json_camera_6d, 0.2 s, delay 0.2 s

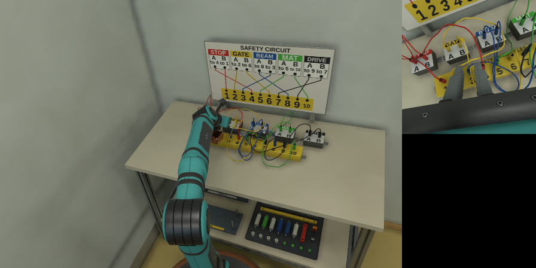R 121 -61 1505, 47 2 88, 85 26 -46, 20. Base. Camera 1150, -14 -74 -66
{"arm": {"position": [0.121, -0.061, 1.505], "rotation": [0.238, -0.966, -0.101, 0.850, 0.257, -0.460], "gripper": 0.020}, "base": [0.000, 0.000, 0.000]}

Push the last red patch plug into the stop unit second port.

{"arm": {"position": [0.183, 0.001, 1.423], "rotation": [0.177, -0.968, -0.177, 0.858, 0.239, -0.454], "gripper": 0.020}, "base": [0.000, 0.000, 0.000]}
